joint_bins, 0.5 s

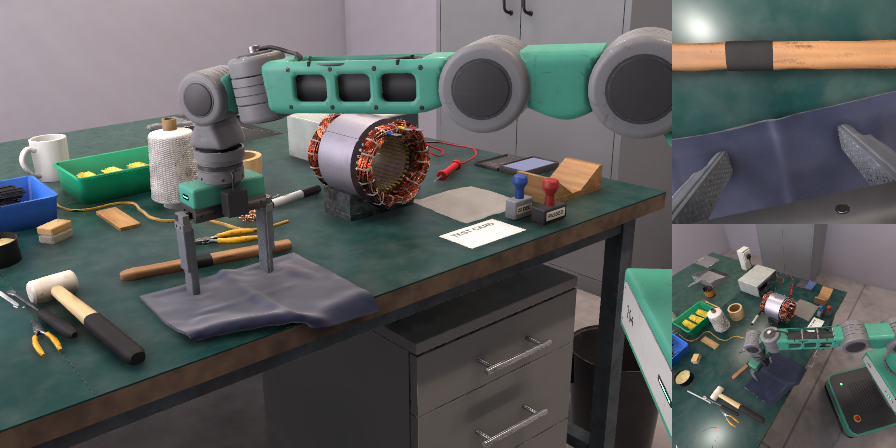R joints 14 63 15 21 2 80 30, 712 -167 775, 1 -1 -100, -71 -70 0, 109. Torso joints 405. Camera 382 785 1194, 17 -93 -33, -99 -16 -5

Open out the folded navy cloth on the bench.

133 86 161 156 126 109 125 252 128
